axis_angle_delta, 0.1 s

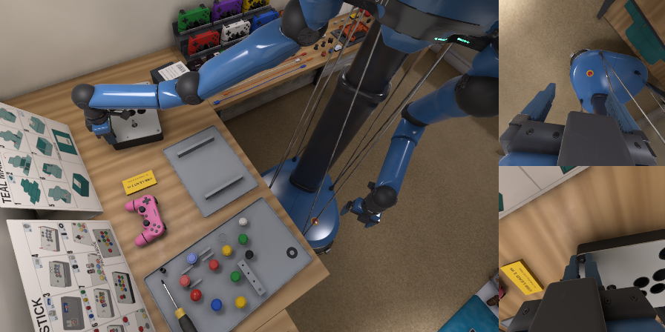R 398 -731 847, 1 0 -100, -70 -71 0, 15. L 180 216 710, 0 0 -100, 0 -100 0, 94. Base. Camera 709 -83 1734, -45 -15 -88, -45 89 8

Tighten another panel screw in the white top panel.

right position: 0.0 0.0 0.0; rotation: 0.00 0.00 1.00 27.6
left position: 0.0 0.0 0.0
base: 0.0 0.0 0.0
